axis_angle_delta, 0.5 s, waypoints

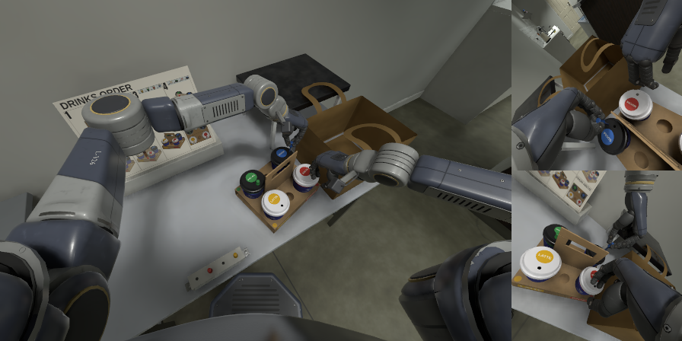R 418 -201 201, 0 0 -100, 88 47 0, 24, tips 15 27 124, 24 66 126, 6 66 125, -10 40 66, -22 39 60. L 553 -123 223, -1 0 -100, -36 93 0, 3, tips 15 -36 125, 24 -52 126, 6 -56 125, -10 -43 56, -22 -41 51. Base. Head 0 56. Camera 105 -2 720, 56 0 -83, 0 -100 0

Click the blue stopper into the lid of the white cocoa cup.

right position: 0.0 0.1 0.0; thumb: 0.0 0.0 0.0; middle: 0.0 0.0 0.0; ring: 0.0 0.0 0.0; little: 0.0 0.0 0.0
left position: 0.2 -0.2 -2.6; rotation: 0.19 -0.47 0.86 0.9; gripper: 0.0; thumb: 0.1 -0.7 -0.2; index: -0.1 0.4 -0.1; middle: 0.0 0.5 -0.3; ring: 0.0 0.1 0.0; little: 0.1 0.0 0.1
base: 0.0 0.0 0.0
